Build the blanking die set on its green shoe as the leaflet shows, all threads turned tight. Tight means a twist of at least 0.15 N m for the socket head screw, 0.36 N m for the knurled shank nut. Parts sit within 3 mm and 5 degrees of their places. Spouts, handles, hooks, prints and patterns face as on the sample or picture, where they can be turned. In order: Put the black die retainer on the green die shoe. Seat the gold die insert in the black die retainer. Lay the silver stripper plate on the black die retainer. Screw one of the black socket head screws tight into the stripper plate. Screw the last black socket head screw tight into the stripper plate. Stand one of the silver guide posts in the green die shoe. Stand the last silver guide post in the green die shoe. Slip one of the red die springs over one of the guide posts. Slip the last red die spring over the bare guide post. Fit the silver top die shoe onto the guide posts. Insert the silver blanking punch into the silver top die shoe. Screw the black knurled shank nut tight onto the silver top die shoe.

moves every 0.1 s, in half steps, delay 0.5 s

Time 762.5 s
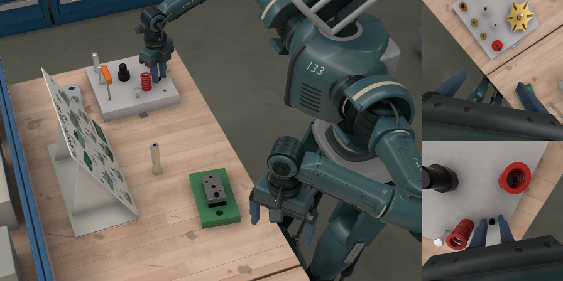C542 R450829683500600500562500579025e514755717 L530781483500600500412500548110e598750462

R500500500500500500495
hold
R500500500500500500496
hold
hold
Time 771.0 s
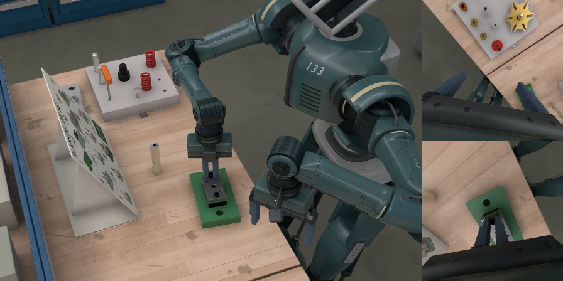C542 R490824569499600500599501489011e473781641 L530781483500600500412500548110e598750462

R502502500498594498500
R502504498498594498500
R502504498500594498500
R502502498500596498500
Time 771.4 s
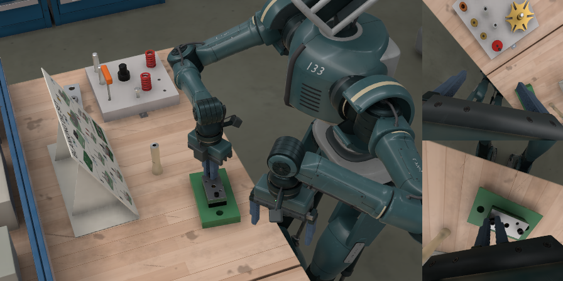C542 R489824569499600500562501422011e475786641 L530781483500600500412500548110e598750462

R502502498498596498500
R502504498498594498500
R502502498500594498500
R500502498500580498500
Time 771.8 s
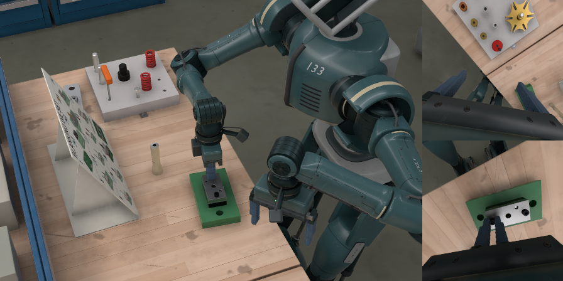C542 R489824569499600500506500400011e477789640 L530781483500600500412500548110e598750462

R500502498498544500500
hold
hold
R500500500500500500500
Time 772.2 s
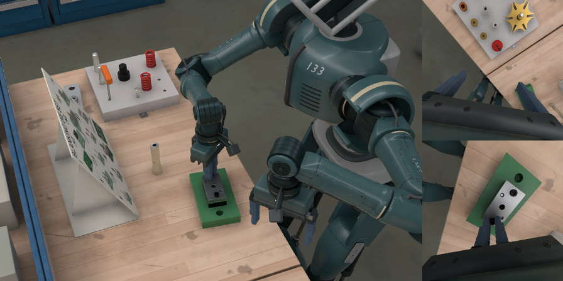C542 R490824569499600500440500420011e480794639 L530781483500600500412500548110e598750462

hold
hold
hold
R500500500500500500510
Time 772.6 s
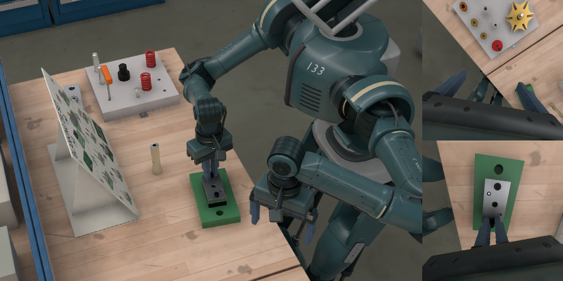C542 R490824569499600500415499448011e482797638 L530781483500600500412500548110e598750462

R500500500500500500509
hold
R500498498
R500494496500498498500e492488501
R500494496500470498500e473458509
R500498498498428498500e451418519
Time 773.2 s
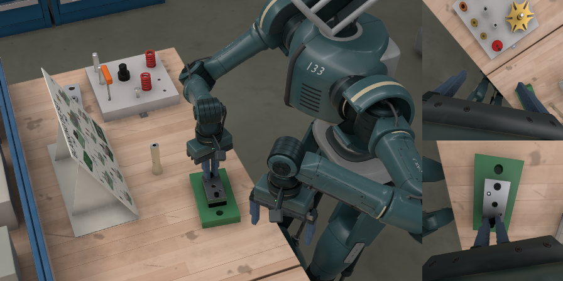C542 R490824569499600500415499448018e482797638 L530781483500600500412500548110e598750462

R500502502498402500500e451404519
R500500502500394500500
R500500502500392500500
R500500500498392500500
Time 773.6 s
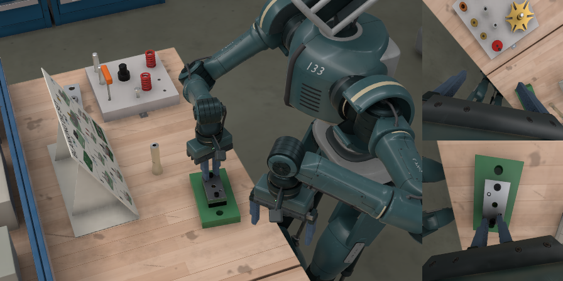C542 R490824569500600500415500448020e481796638 L530781483500600500412500548110e598750462

R500500500498392500500
R500500500498390500500
R500500500498390500500
R500500500498392502500
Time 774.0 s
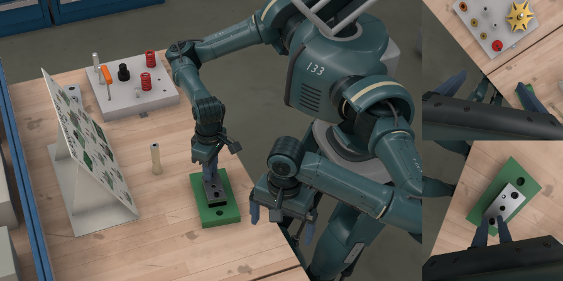C542 R490824569500600500463500407020e473780641 L530781483500600500412500548110e598750462

R500500500500392502500
R500500500500392500500
R500500500498392500500
R500500500498392500500
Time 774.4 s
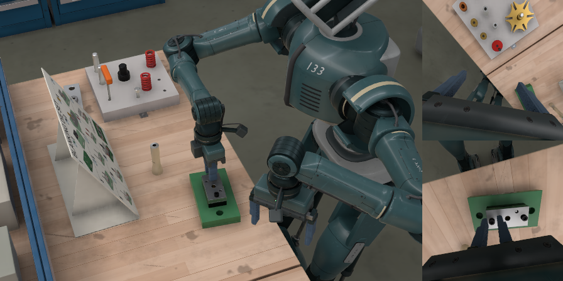C542 R490824569501600500541500409020e472776641 L530781483500600500412500548110e598750462

R500500500498390500500
R500500500498392500500
R500500500498392500500
R500500500498392500500
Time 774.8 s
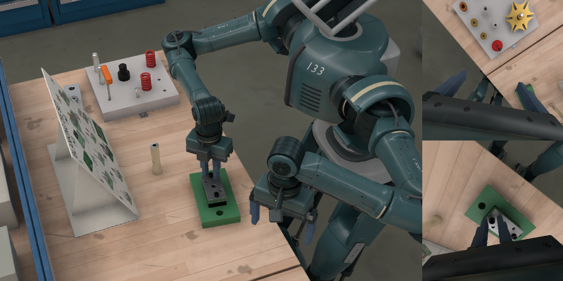C542 R490824569500600500594500467020e471773641 L530781483500600500412500548110e598750462

R500500500498392502500
R500500500500392502500
R500500500500390500500
R500500500498390500500
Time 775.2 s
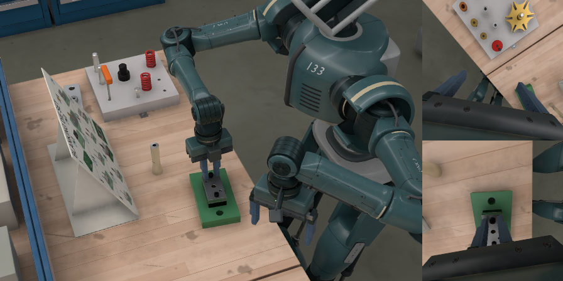C542 R490823569501600500589500545020e470770641 L530781483500600500412500548110e598750462

R500500502498392500500
R500500500500392500500
R500500500500392500500
R500500500498392500500
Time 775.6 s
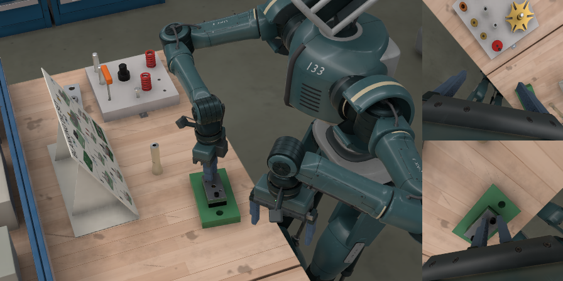C542 R490824569500600500530500595020e470767641 L530781483500600500412500548110e598750462

R500500500498390500500
R500500500498392502500
R500500500498420500500
R500500500500462500500
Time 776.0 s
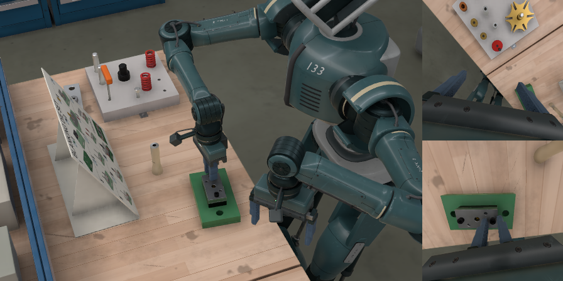C542 R490824569501600500452500588020e469764641 L530781483500600500412500548110e598750462

hold
R500500500500500500479
hold
hold
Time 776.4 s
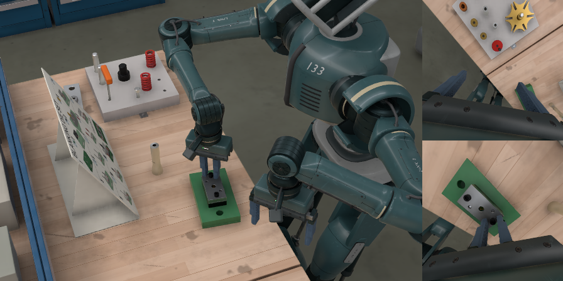C542 R490824569500600500403500526020e469762640 L530781483500600500412500548110e598750462

hold
hold
R500500500500528500500
R500500500500572500500
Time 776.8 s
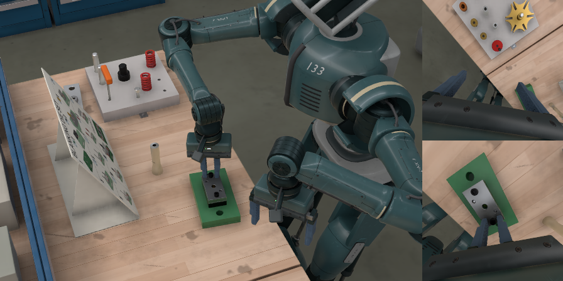C542 R490824569500600500400501509020e469762640 L530781483500600500412500548110e598750462

R502500500502600500500
R502500500502610500500
R502500500502610498500
R502500500502610498500
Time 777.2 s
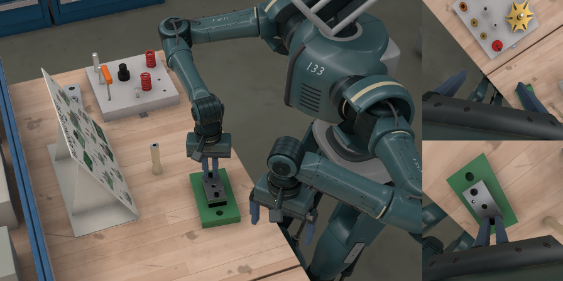C542 R489824569500600500400501510012e469762641 L530781483500600500412500548110e598750462

R502500500502610498500
R502500500502610498500
R502500498502610498500
R502500498502610498500e502506496
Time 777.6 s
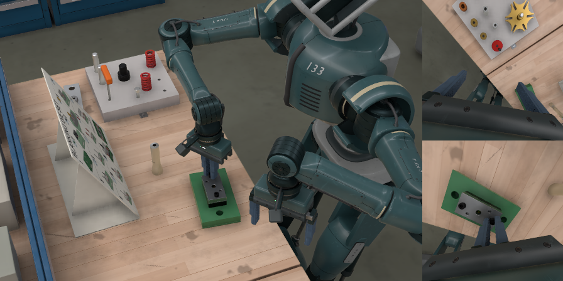C542 R489824569500600500427500568012e469764641 L530781483500600500412500548110e598750462

R502500498502610498500
R502500498502610498500
R502500498502612498500
R502500498502612496500
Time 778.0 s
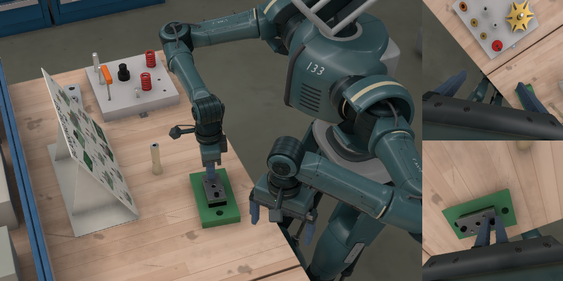C542 R489824569500600499509501600012e470767641 L530781483500600500412500548110e598750462

R502500496502610496500
R502500496502610496500
R502500496500610498500
R502500496500610498500
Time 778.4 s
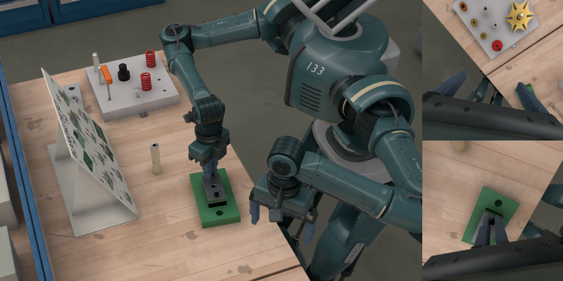C542 R489824569499600499572501569012e470768641 L530781483500600500412500548110e598750462

R500500496500610498500
R500500496500610496500
R500500496500612496500
R500500496500610498500
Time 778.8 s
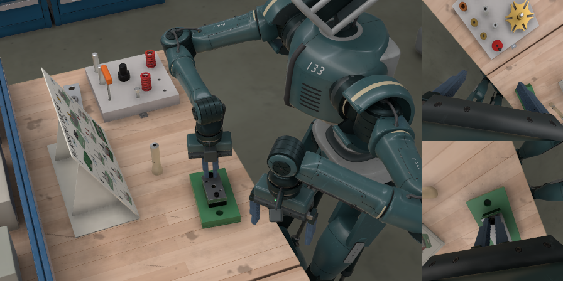C542 R489824569499600500600501494012e470771641 L530781483500600500412500548110e598750462

R500500496500610498500
R500498496500610498500
R500498496500612498500
R500498496500610498500
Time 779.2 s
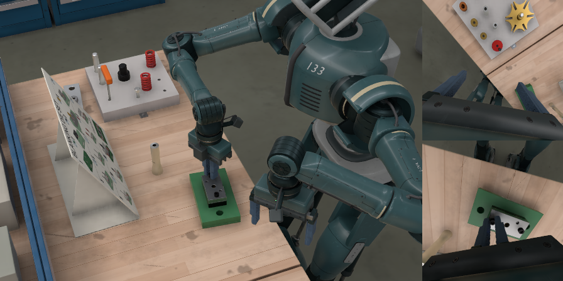C542 R490824569500600500564500423012e471775641 L530781483500600500412500548110e598750462

R500498498500610498500
R500498498500610498500
R500498498500582498500e504510498
R500498498500538498500
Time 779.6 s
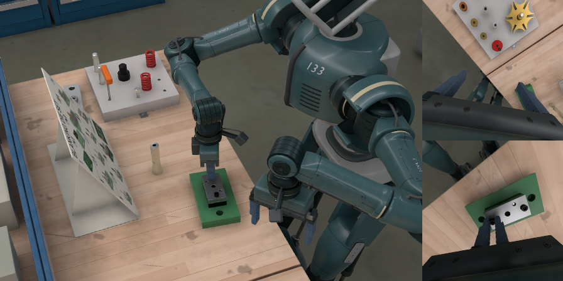C542 R490824569500600500488500401012e473779641 L530781483500600500412500548110e598750462

R500498498500510498500
hold
R500498498500500498510
R500498498500498498509
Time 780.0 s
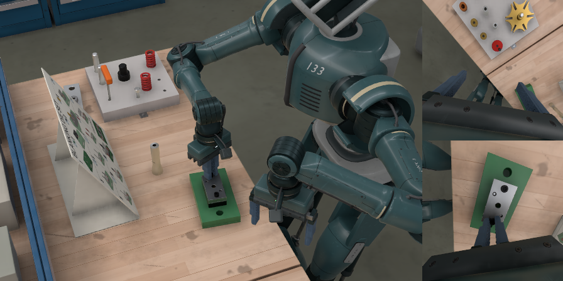C542 R490824569500600500419500441012e475784641 L530781483500600500412500548110e598750462

hold
hold
hold
R500502500500472500500
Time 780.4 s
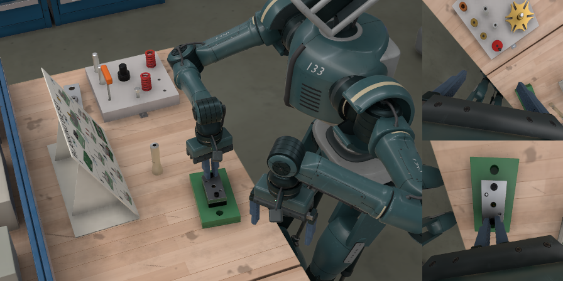C542 R490824569500600500410499456012e475784641 L530781483500600500412500548110e597751462

R500502502500426500500
R500500502500398500500
R500498500498390502500
R500500500498388502500
